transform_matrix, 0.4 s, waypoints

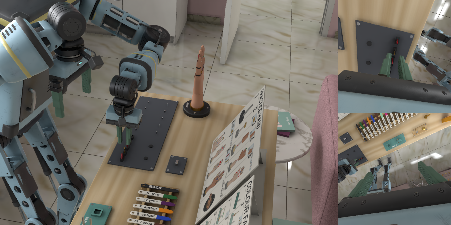R 401 -321 430, 0 0 -100, 0 -100 0, 110. L 360 14 63, 0 0 -100, -98 -19 0, 18. Base. Camera 1004 -1190 1100, -31 77 -56, 92 39 3
right matrix: 1.000 0.000 -0.002 0.401 0.000 -1.000 0.001 -0.321 -0.002 -0.001 -1.000 0.430; gripper: 0.110
left matrix: 0.190 -0.982 -0.002 0.360 -0.982 -0.190 -0.001 0.014 0.001 0.003 -1.000 0.063; gripper: 0.018
base: 0.000 0.000 0.000

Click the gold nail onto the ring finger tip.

right matrix: 1.000 -0.001 -0.002 0.401 -0.001 -1.000 0.001 -0.321 -0.002 -0.001 -1.000 0.430
left matrix: 0.189 -0.982 -0.002 0.360 -0.982 -0.189 -0.002 0.014 0.001 0.003 -1.000 0.038
